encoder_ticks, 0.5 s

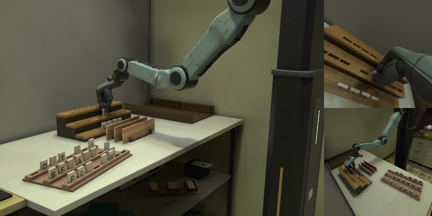R joints 5 37 64 3 -62 -5, 828 -36 106, 4 0 -100, 100 -1 4, 0, tips 20 44 149, 22 66 151, 8 53 78, -14 51 69. Torso joints 647. Base. Camera -456 1198 477, 59 -78 -20, -80 -60 1
2104,2473,2774,2082,1340,1996,0,20,44,149,22,66,151,8,53,78,-14,51,69,647,0,0,2048

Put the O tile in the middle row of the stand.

2104,2472,2765,2082,1350,1996,1,20,43,149,22,67,151,8,53,79,-14,51,69,647,0,0,2048
